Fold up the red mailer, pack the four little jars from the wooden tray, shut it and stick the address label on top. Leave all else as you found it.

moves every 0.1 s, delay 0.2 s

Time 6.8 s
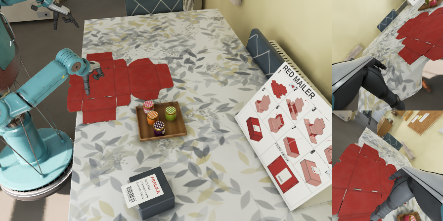C545 R425675467502600505538494592072t515488623i516605624m506544574e366643393 L365672582500600500401500484072t515512623i516395624m506456574e272640596

hold
hold
R503502500 L506502497500503500500
R507504500 L515504493500506500500t500497501i500507502
R512508501 L527507487500511499500t500492501i500513501
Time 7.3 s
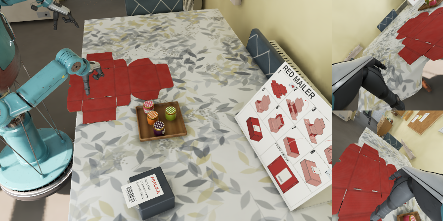C545 R425675466502600505538494592072t515488623i516605624m506544574e366643393 L366672582500600500401500484072t515512623i516395624m506456574e272640596

R516511501t500503501i499498501 L537509481500516499500t500489501i500516498
R521514501t500508501i499492501 L544511478499519499500t500489501i500512495
R525517501499500500500t500511501i500489501 L547512477499520499500t500490498i500511487
R528518502t500511501i500487500 L549512476499520499500t500489492i500511485e552513496
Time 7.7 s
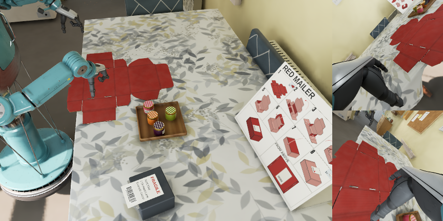C545 R430679467502600505538495592070t515489623i515604624m506544574e368643395 L378676576501600500400501503055t515503624i516410624m506456574e284641600

R528519501t500510498i500487492 L549512475499521498500t500488485i500504492e552513490
R525519501t500511492i500487485 L549512475499521498500t500489484i500503494e551510487
R522519500t500512485i501489483 L548512476499521498500t499496491e551506484
R518519499t500510484i500497492 L548512475499521498500t500499498i500500499
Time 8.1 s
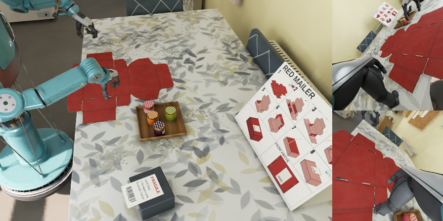C545 R442687467502600504538495592046t515503624i515586621m506544574e374642403 L399681566502600499405502532035t516488615i516421610m506456574e306646599

R514519499t500504491i501498496 L548512475499521498500t500497499i500503499m500500499
R510518499t500501498i500500499 L548512476499520499500t501498498i500500499m501500500
R508518498t500503500i501496498m500500499 L546513478499519499500t500497499i500503499m500500499
R507517498t500502498i500499499m500500501 L538516483500515498500t500500499i500499500m500500501
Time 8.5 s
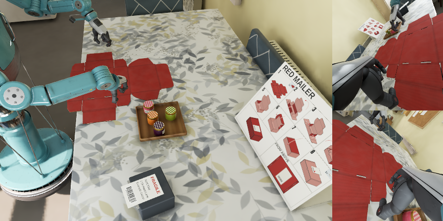C545 R449695467502600504538495592032t516514609i516579609m506544574e378641410 L419686556502600497420504559029t515484609i516423608m506456574e329647592

R506516498t500504499i500497500m500500499 L529520490500510498500
R504515499t500501498i499501500m500500501 L520525498500506499500
R504513499t500500499i500501500 L513527504
R502510499 L508526506
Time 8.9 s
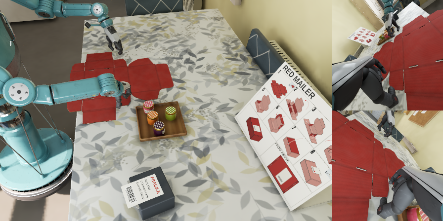C545 R452702466502600504538495592028t516517608i516576607m506544574e379641415 L434694549503600496433505574028t516483607i516423608m506456575e347644581

R501508499 L506523505
R500506500 L503518503
R501505500 L501513501
L501508501
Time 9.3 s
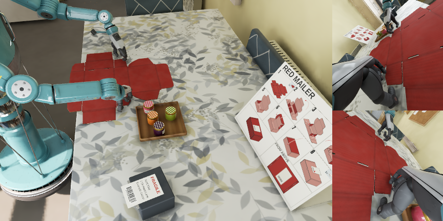C545 R453706466502600505538495592029t516517607i516577607m506544575e380641419 L438704551503600496434505575029t516484607i516423608m506456575e353642574

R500505499 L501505501
Ri499501501 L500505501
hold
hold
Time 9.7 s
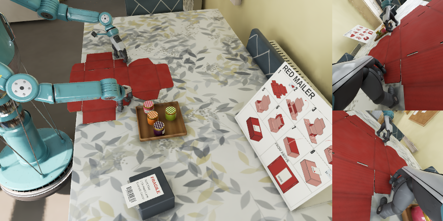C545 R453706466502600505538495592028t516517607i516577607m506544575e381640419 L438706551504600496434506575029t516484607i516423607m506456575e354642573

R499504503t500499500 L501504497
R499503506 L502502493
R498502509 L502502490
R497502509 L501501491
R497500506i499502501 L500499494t501500500i500498501
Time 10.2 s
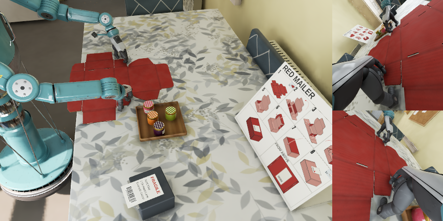C545 R453706467502600504538495592029t516516607i516576607m506544575e381640420 L439706550504600496434505575028t516483607i516423607m506456575e355642572

R498498504 L500497495t501500499i499498500
R499495504i499502501 L500495496t502499499i500499500
R499492504 L500492496
R499489505t501503500i500499500m500500499 L500489496t503498499i500501500
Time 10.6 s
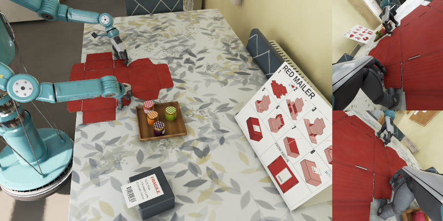C545 R452706469502600504538495592031t515515607i516578608m506544575e380641420 L439706548503600497434505575030t514485607i516422608m506456575e355642571

R498487506t502505499i501495498m500500497 L500487494
R498485507t502508499i501493498 L501485492t503498498
R498484510t503509498i501493498m500500497 L501483490t503498498
R498482514t503501499i500503501m500500502 L502482486t504497498
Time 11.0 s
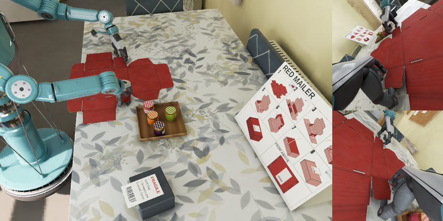C545 R452701470502600504538495592030t513515608i516576607m506544573e380641418 L439701547504600497434505575030t515485607i516422608m506456575e354642573

R497482518i499505501 L502483482
R496485523t504501499 L503486478
R495489525501501500500 L504490475499499500500
R495493527503503500500 L504493472497497498500
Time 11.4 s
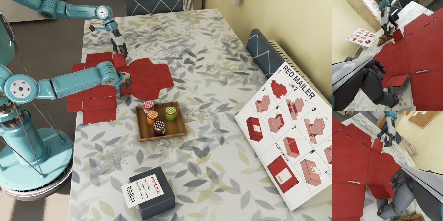C545 R451693474502600504538495592029t514516607i516576608m506544574e381640417 L440693543504600497434505575027t517482606i516423608m506456575e354641574

R495498528506506499500t503501499 L505497472495494497500t501502500
R495503527507507497500t502500500 L505502474494493495500
R496508525508508496500t501499500 L504506475494492493500t500503501
R497514521510508495500 L504512479493491492500t499503501
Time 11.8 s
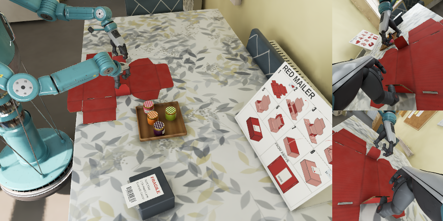C545 R450689486504599509543490590027t517518606i516577608m506544574e381641420 L442689531507599492430511571026t518481606i516423608m506456575e355642570

R497517517510509494500t499497500 L503517483492491492500t498503501
R498517513509508494500t499498500 L502517488493493492500t498502500
R498518509507506495500 L501518491495494493500
R499518506505504496500t499499500 L501517494496496494500
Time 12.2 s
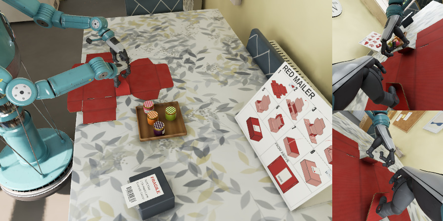C545 R449694495513597521552475582028t518517606i516577608m506544574e375647423 L444694523519597484424525560029t517484607i516423608m506456575e350649566

R499515504504502497500t499499500 L501516496497497496500
R500512503503501498500 L501513497
R500509503t499499500 L500509497
R500505501
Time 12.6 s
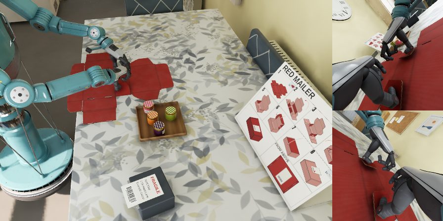C545 R449701497519594527554467577029t517516607i516577608m506544574e370651425 L445701520527594480423534554029t516484607i516423608m506456575e346652562

R499501501499500501500 L500500499
R499490502496498503500 L501489498503502503500
R500477503492496505500 L501476497506504507500
R501463497490495506500 L500463504507506509500
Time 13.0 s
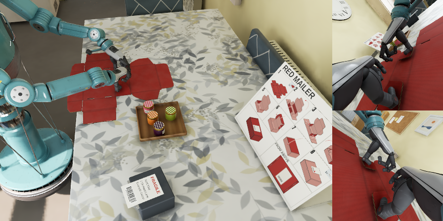C545 R449702498519595526555468577029t515516607i516577608m506544574e370651426 L445701520527594481423533555029t516484607i516423608m506456575e347652561

R500459491491494506500 L497459510507506509500t500500499
R495470488494496504500t500501500 L491470509504504506500t500499500
R486485489 L483485505
R473492484 L470492506
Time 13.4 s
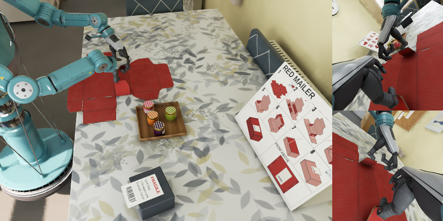C545 R448687495510598515550482584030t516516607i516577608m506544574e376646424 L444686522514598489425518563029t516484607i516423608m506456575e352647565

R463492478500499500500 L458492509501501500500
R458498471499497500500 L450498513502503500500
R456506467497496500500e472506456 L447507517503504500500
R455514463496495500500 L446515520503505501500
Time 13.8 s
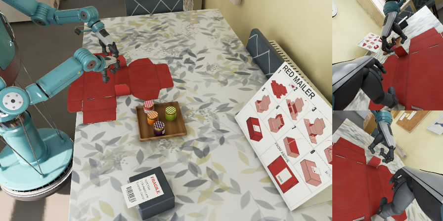C545 R436683487509599514549483585029t515517607i516577608m506544574e371649414 L430683525514599490426517565029t516483607i516423608m506456575e344651573

R455519462496494499500 L446519522504506501500
R457521462496494499500 L447521522504506501500
R461522464496494499500 L451522521504505501500
R469522470497496500500 L461522518503504500500
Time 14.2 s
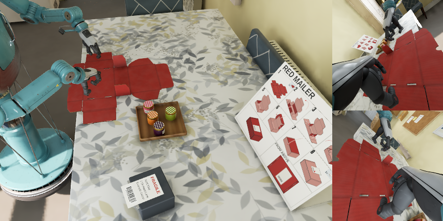C545 R417689472510599509543487590029t515517607i516577608m506544574e357650395 L407689534513599494431513571029t516483607i516423608m506456575e324654585

R477522477498498500500 L471523513502503500500
R484522484 L480522509
R489521489 L486521507
R493516493 L491516505
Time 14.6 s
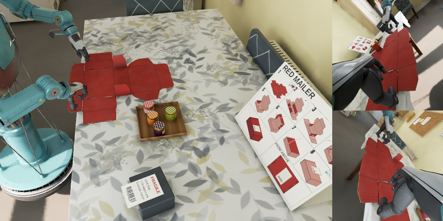C545 R405698460511599506538490592029t515517607i516577608m506544574e346647382 L391698541513599497434510575029t516483607i516423608m506456575e308651594

R496510496 L495510503
R499505498 L498504501
L499502501
R500500500
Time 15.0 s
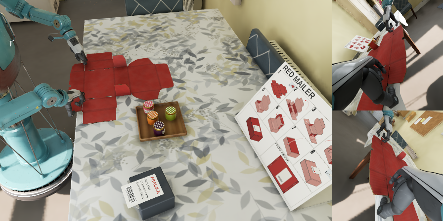C545 R402704457511599506538490592029t515517607i516577608m506544574e342647380 L388704543512599497434510575029t516483607i516423608m506456575e304650594

L500500500
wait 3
L501500499
hold
hold
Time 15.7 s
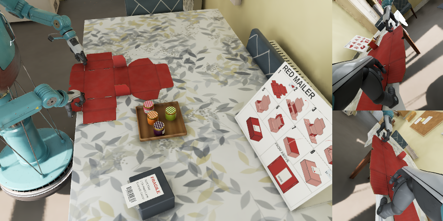C545 R402704457511599506538491592029t515517607i516577608m506544574e342647380 L387704543512599497434510575029t516483607i516423608m506456575e304650595

hold
R500504500500499500500 L499504499
R501508500501498500500 L499508497501499500500
R500507503 L499507495
R499503505 L501502493
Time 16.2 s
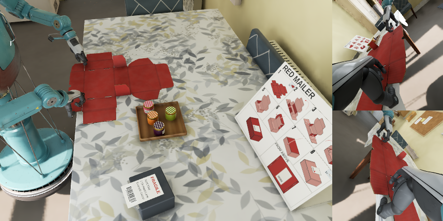C545 R402705457511599506538491592029t515517607i516577608m506544574e342647380 L388705542512599497434510575029t516483607i516423608m506456575e304650594

R498500508 L501500492
R499499509 L502499491
R499498506 L501498494
R499496504t501500500 L500496496
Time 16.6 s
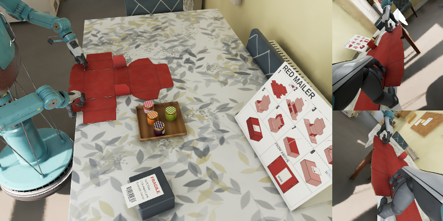C545 R402706459511599507536490593029t515517607i516577607m506544574e342648381 L388706540512599498434509574028t516483607i516423607m506456575e304652592

R500494503 L500493497499500500500
R500491503 L501491497t502499499
R500489503 L501489496
R499487505t503502499 L501487495t503498499
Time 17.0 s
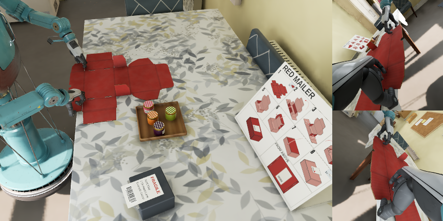C545 R402705460510599506536490593030t514515608i516577607m506544574e343648382 L388705539512599498434509575030t514485608i516423608m506456575e305653591

R499485507t503502498 L501485493
R498483509 L502483491t503498499
R497482513t503503498 L502482488
R497482516t503502499 L503482484t503498499
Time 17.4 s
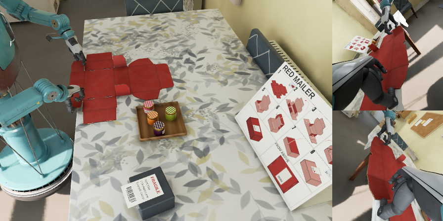C545 R402700461511599506536490593030t515515607i516577607m506544574e343647381 L388700538512599498434509575030t515484607i516423608m506456575e305652592

R496484521 L504484479
R496487524t503501499 L505487476t503499499
R496491526503503499500 L505491475497497498500
R496493527506506498500 L505494474495494496500
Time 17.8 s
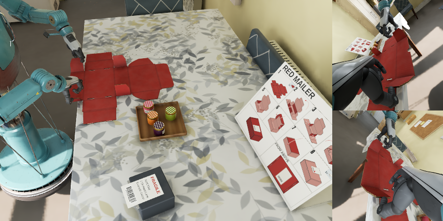C545 R401692467511599506536490593028t516518606i516577607m506544574e346649384 L389692532512599498434509574028t516483607i516423608m506456575e309654590

R495498526508507497500t500499500 L505498474494493494500
R496502524509507496500t500498500 L505502476493494493500t499501500
R498509520510507495500t499498500 L504509480492493492500
R498514517510508494500t499498500 L504514484492492491500
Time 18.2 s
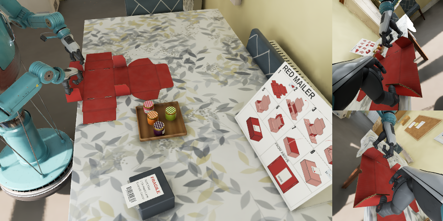C545 R399689478513598513542483589027t518518606i516577607m506544574e343655391 L392689521517598493430517569027t518482606i516423608m506456575e309659581

R498517512509507495500 L502518488493493492500t499501500
R498518509507505496500t499498500 L501518491495495493500t499501500
R499518506506503496500t499499500 L501517494496497495500
R499516504505502497500 L501516497497498496500t499501500
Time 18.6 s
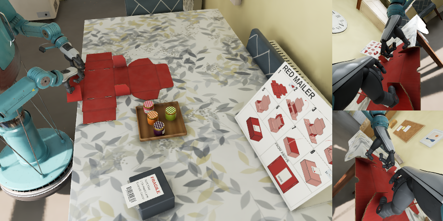C545 R398694486522594524549468581029t517517607i516577608m506544574e333660397 L394694513529594485426532559028t517483606i516423608m506456575e302662573

R499512503t499499500 L501513497
R500509502 L500509497500499499500t499501500
hold
R500501500499500500500 L500500500
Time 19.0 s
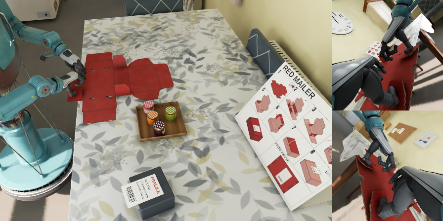C545 R398700488527592530550460577029t516516607i516577608m506544574e329661399 L394701511535592482426539555029t516483607i516423608m506456575e298663570

R501490502496499502500 L501490498503502504500t501501500
R501477503492497505500 L501476498506503508500
R501463497490495506500e523498501 L500463503507505509500
R502459490490494506500t500501500 L500459510507505509500
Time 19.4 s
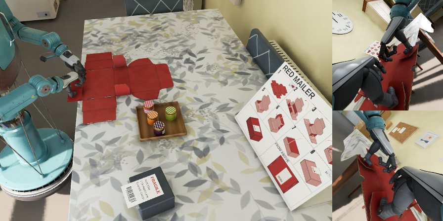C545 R398700489526593528550463578030t515516607i516577608m506544574e330661400 L394700510534593484426537556029t515484607i516423608m506456575e299664569

R508471488 L503471513505504506500
R515487489498499501500 L509487515
R525495485 L518495523t500499500e513493513
R534495479499498500500 L526495533500501500500e516490519
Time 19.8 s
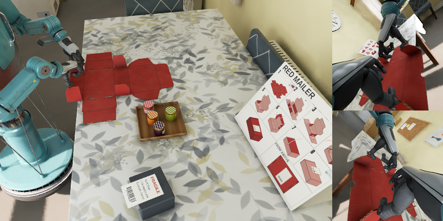C545 R399685486517597517547476585029t515516607i516577608m506544574e340659399 L394686514522597491426523563029t516484607i516423608m506456575e309662573

R538499470498494499500 L526499541502505499500e518484528
R538503463497490498500 L523503547504510499500e516479535
R534509456495486496500 L516508552506515498500e512474537
R529514453493482495500e517476479 L511513555508518498500t500501500e509474534
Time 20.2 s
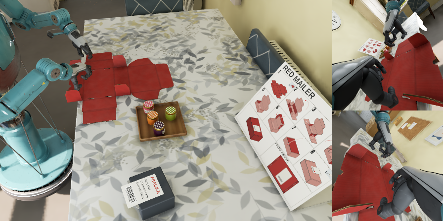C545 R412684477517597516544478587029t515517607i516577608m506544574e349654393 L403684527522597492429522567028t516483607i516423608m506456575e316658581

R524517455493482495500 L507517552508517498500
R520518460495485496500 L505519545506515498500
R514520468497490498500 L502521535504510499500
R509522475498495499500 L500522526502505500500
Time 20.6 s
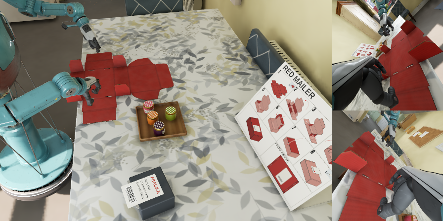C545 R425689458520597512521484596029t515517607i516577608m506544574e357644384 L409689549523597496447515583029t516484607i516423608m506456575e320648595

R507522481 L499522520
R505521484 L499520517
R503516489 L499515512
R502510493 L500510508
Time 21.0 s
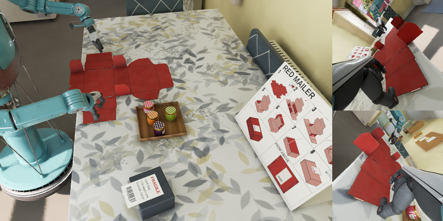C545 R430698446521597511511487598029t515517607i516577608m506544574e358643384 L409698562523597497455513588029t516484607i516423608m506456575e321646597

R501505497 L500505503
R500502499 L500502501
hold
hold
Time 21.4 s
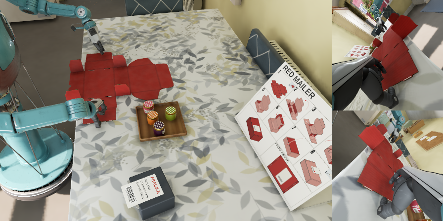C545 R431703442521597511511487598029t515517607i516577608m506544574e358644385 L409703565523597497455513588029t516484607i516423608m506456575e321646596

R499506500 L500506500500501499500
R498511501500501499500 L499511499
R497509504 L500509496
R498503507 L501503493
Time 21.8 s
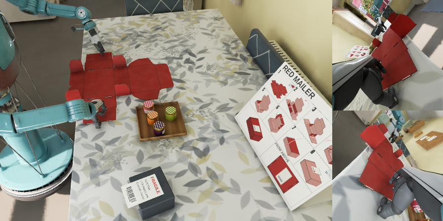C545 R431705442521597511512487598029t515517607i516577608m506544574e358644386 L409705566524597497456513589029t516484607i516423608m506456575e321647596

R498501509t501500500 L501501492
R499501509 L501500492t501500500
R499500506 L501500493
R499500504t502500500 L501499495
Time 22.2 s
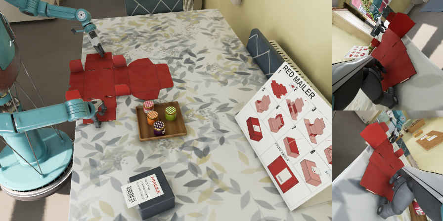C545 R430706445522597510512487598029t515517607i516577608m506544574e357645387 L409706563524597498456513589029t515484607i516423608m506456575e321648595

R499498504503499500500 L501497496498500499500t501499500
R499495504505499500500 L500494497496501498500t502498499
R498492503508499499500 L500492497493502496500t502497499
R498491503511498499500 L499492497490502495500
